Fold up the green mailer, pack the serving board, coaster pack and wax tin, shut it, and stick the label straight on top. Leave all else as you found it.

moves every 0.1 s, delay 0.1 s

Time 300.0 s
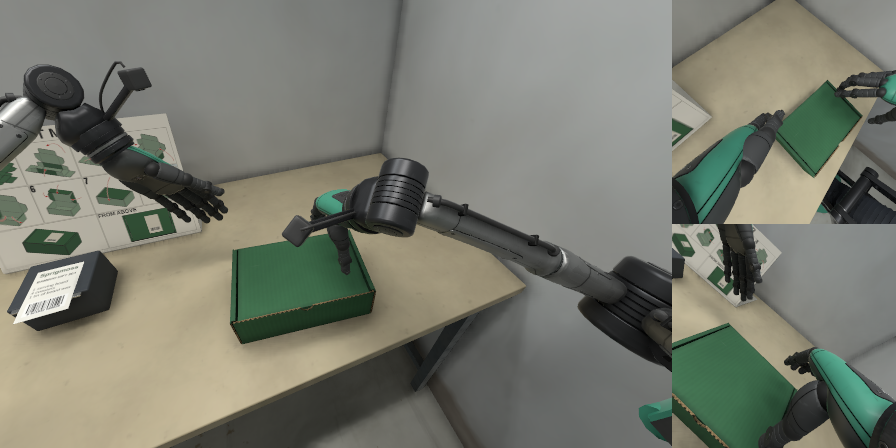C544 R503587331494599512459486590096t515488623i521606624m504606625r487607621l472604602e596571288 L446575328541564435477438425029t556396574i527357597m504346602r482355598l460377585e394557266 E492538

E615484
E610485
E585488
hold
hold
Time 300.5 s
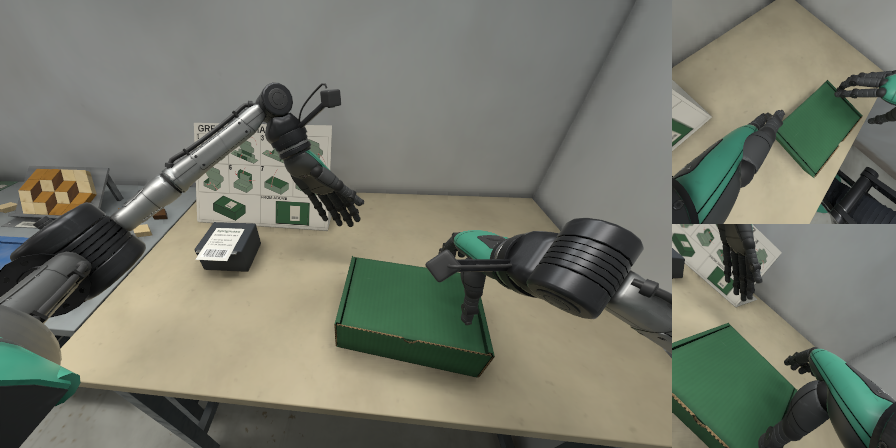C539 R556588315501599514511486598096t515488623i521606624m504606625r487607621l472604602e613573231 L506577342502564423442438447029t556396574i527357597m504346602r482355598l460377585e428559316 E523534

hold
hold
hold
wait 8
B500500507
B500500523
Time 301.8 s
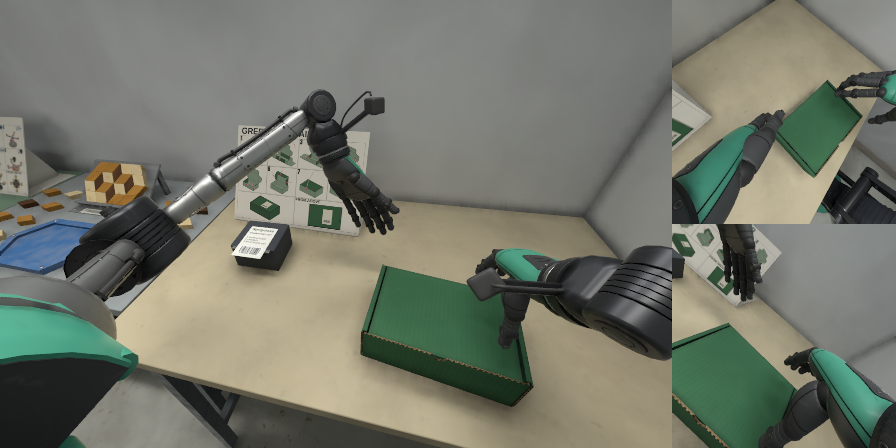C538 R560589313502599514516486598096t515488623i521606624m504606625r487607621l472604602e613573226 L512577342498564423439438450029t556396574i527357597m504346602r482355598l460377585e433559319 E526533

B500500541
B500500552
B500500552
B500500542
B500500524
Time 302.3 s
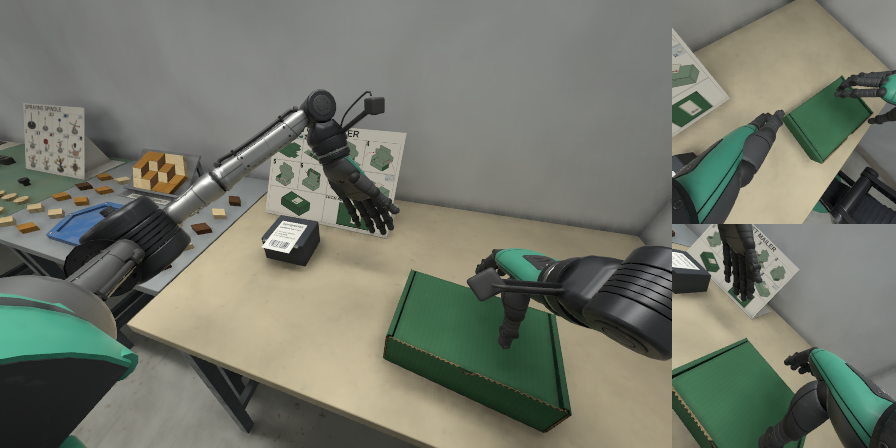C538 R560588313502599514516486598096t515488623i521606624m504606625r487607621l472604602e613573226 L512577342498564423439438450029t556396574i527357597m504346602r482355598l460377585e432559319 E526533

hold
hold
hold
hold
hold
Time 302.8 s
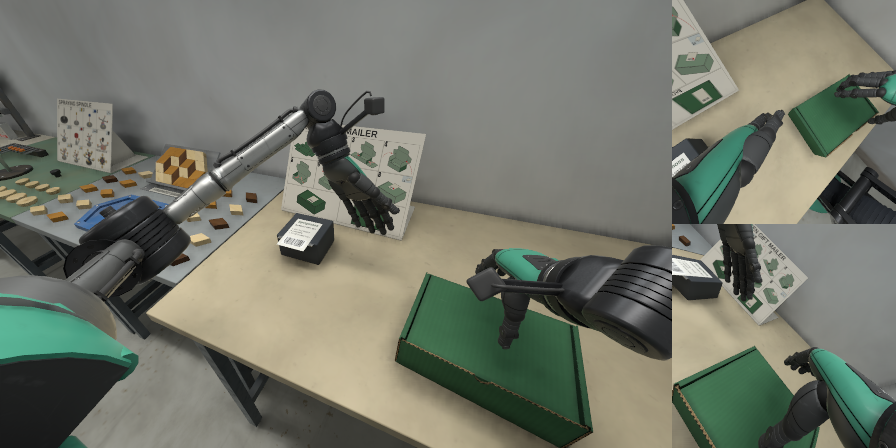C538 R560589313502599514516486598096t515488623i521606624m504606625r487607621l472604602e613573225 L511577342498564423439438450029t556396574i527357597m504346602r482355598l460377585e433559320 E526533

hold
Lt510507504i498504505m500506506r500501502
Lt522531520i493514514m499544524r501519515l500507506
Lt515561538i490529523m500591510r504572519l506543519
Lt481584545i491530520m502596470r507598485l515576500
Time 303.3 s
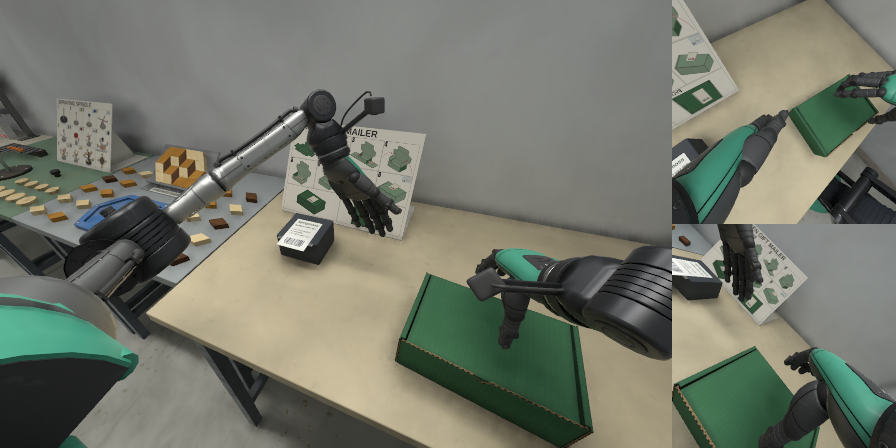C538 R560589313502599514516486598096t515488623i521606624m504606625r487607621l472604602e613573225 L512577342498564423439438450029t567405580i524362603m504360614r482360603l460379587e433559320 E526533

Lt444585531i495519511m503560449r506575454l517569471
Lt445558512i498511505r504531451l505539461
Lt470526500l506509475
Lt489511497r500500493l504500489
Lt495505498r500500498l502500495
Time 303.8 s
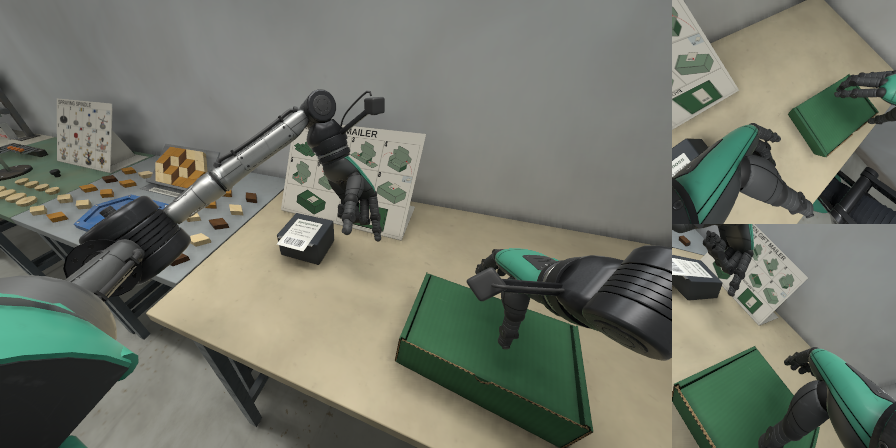C538 R560589313502599514516486598096t515488623i521606624m504606625r487607621l472604602e613573225 L512577342498564423439438450068t520508625i515393623m506456575r490460568l477461565e433559320 E526533

Ll501500497
hold
hold
hold
R518501498499503500500 L493503502507498498500t499495501i500501500
R537502496497507501500 L485507504515496496500t500487502i500507502
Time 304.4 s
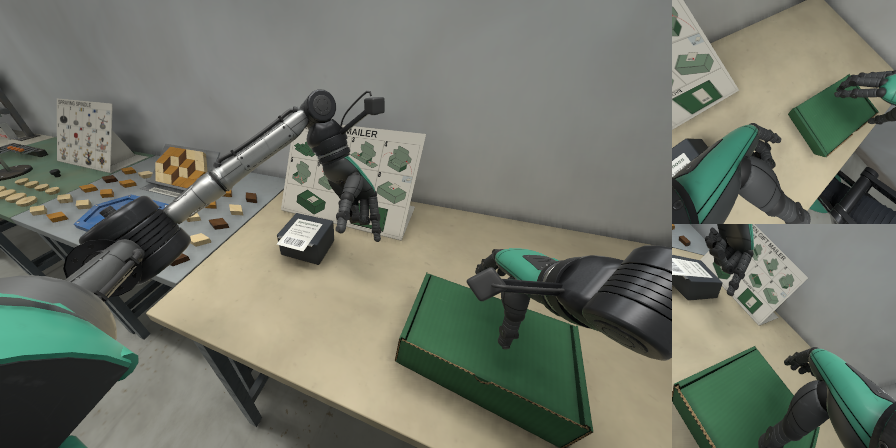C538 R560589313502599514516486598096t515488623i521606624m504606625r487607621l472604602e613573225 L512577342498564423439438450072t516512623i515394624m506456575r490460566l478461560e433559320 E526533

R548502494496509501500 L480509504519495496500t500483502i500512502
R548501494496509501500 L481509503520495496500t500486500i500515501
R548502495496509501500 L481509504519495496500t500489500i500512500
R549503496496509501500 L481510505519495495500t500489500i500510500
R548502496496508501500 L481510505519494495500t500491500i500512500
